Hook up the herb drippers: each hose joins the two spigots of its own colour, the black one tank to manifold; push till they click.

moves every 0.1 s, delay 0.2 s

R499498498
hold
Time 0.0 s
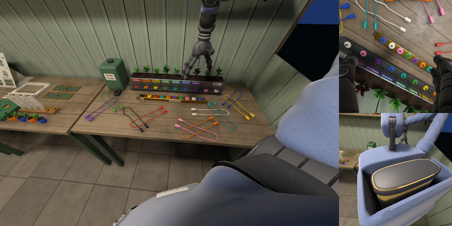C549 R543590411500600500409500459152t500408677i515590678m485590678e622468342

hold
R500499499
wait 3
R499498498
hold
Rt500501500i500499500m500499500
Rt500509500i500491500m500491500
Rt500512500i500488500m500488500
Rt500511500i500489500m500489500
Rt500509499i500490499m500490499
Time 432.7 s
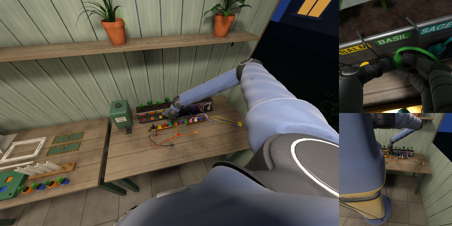C549 R497710426486580558598519498024t500473677i515524678m485516675e603574384

R502486490i500507500m500513502e505492499
R504474483i500505500m500501500
R504464477m500495499
R504455475500502500500m500493499
R506451474499503501500e514479496
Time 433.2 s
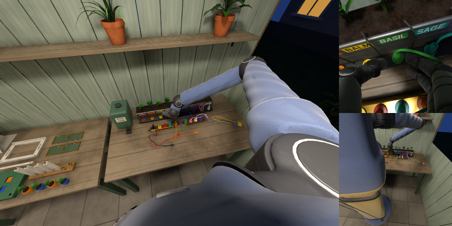C549 R499702420486580558598519498039t500470677i515530678m485534679e607569382

R511455479498505502500i500499501e517478495
R520465484496507503500i500497501e524481490
R533475488494511506500i500497500e540486480
R547483491492516508500e553491471
R558491494490520510500e559495460
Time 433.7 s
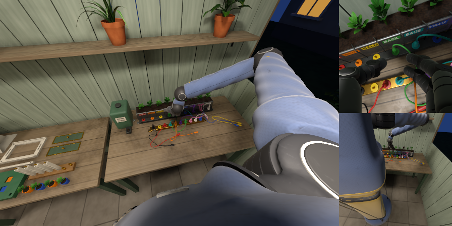C549 R507680410486582556596524489037t500470677i515530679m485529678e621558377

R564498495489522510500i500499500e562499455
R565500496490522510500e558498451
R563501497490523509500
R563501498490524509500
R564502498490524508500
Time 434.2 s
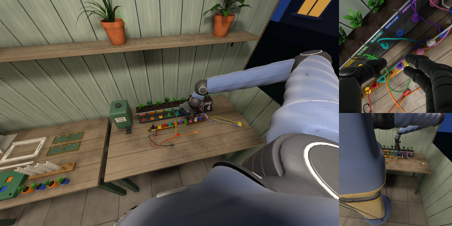C549 R540677407489589544578535448036t500470677i515528678m485529678e651556353

R565502497490524507500
R565502497490524506500
R565501498490524506500
R564501497491525505500
R564501497491525504500
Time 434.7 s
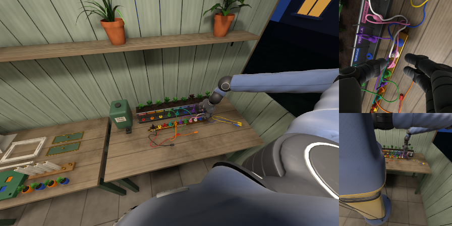C549 R576679407493595530540530414036t500470677i515528678m485529678e671556328

R564502497491525503500
R564501498491525502500
R564501497491525501500
R564503497492526500500
R564507498492526500500
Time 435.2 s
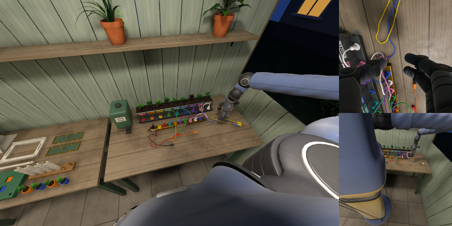C549 R613681406496599515492515401036t500470677i515528678m485529678e679556313

R560515498493523499500
R555523498494521498500
R545530497496515498500
R535535497497509498500
R524533498
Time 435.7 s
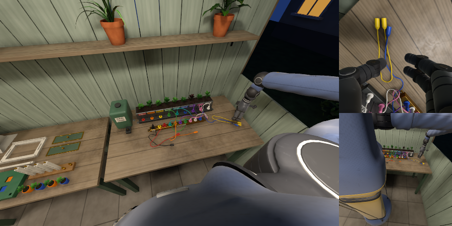C549 R646690406499600502450501413036t500470677i515528678m485529678e679556312

R515527498501501499500
R509519498
R506512498
R503505498
hold
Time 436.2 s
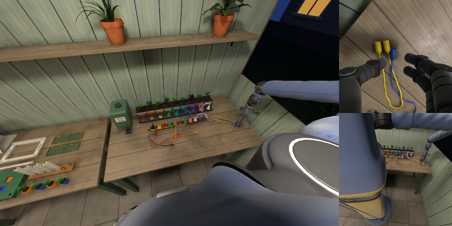C549 R656706405500600500445500416036t500470677i515528678m485529678e677558316

hold
hold
R498502499
R498506500500501500500
R497512500500502500500
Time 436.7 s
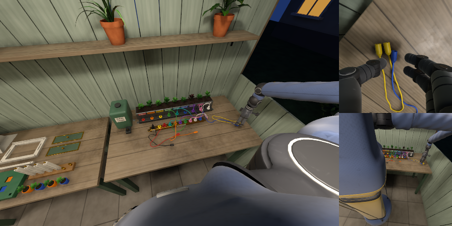C549 R657708405500600500445500416036t500470677i515528678m485529678e677558317

R496517500500502500500
R497517500
R499514500
R499510499
R499505499t500505500i500496500m500495500
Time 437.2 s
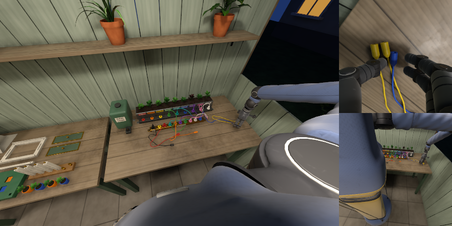C549 R656717406500600500443500418036t500470677i515528678m485529678e674560322

Rt500506500i500495500
R501499499i500495500m500495500
R501500500t500506500i500495500m500494500
R501500500t500506500i500495500m500495500
R501499500i500495500m500495500
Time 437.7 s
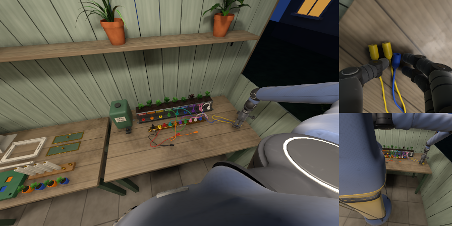C549 R656718407500600500443500417025t500476677i515523678m485524678e673561324

Rt500506500i500495500m500495500
R500500499t500506500i500500499m500495500
Rt500507500i500500499m500495500
Rt500502499m500494500
Rt500508497i500494499m500495498
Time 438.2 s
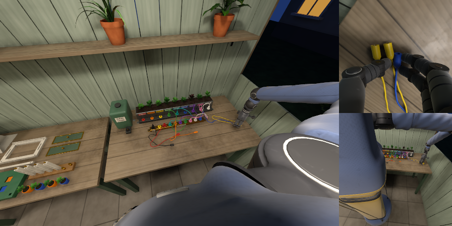C549 R657718407500600501443501418016t500480678i515521678m485517679e673561324

Rt500519491i500485495m500487494
Rt500529486i500478492m500480491
Rt500531484i500477490m500479490
Rt500529485i500478491
R499499498
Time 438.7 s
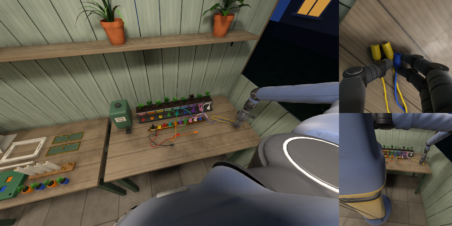C549 R657718407500600501443501418010t500483677i515518677m485513677e673561324

hold
Rm500482492
hold
hold
R498494499
R495490501
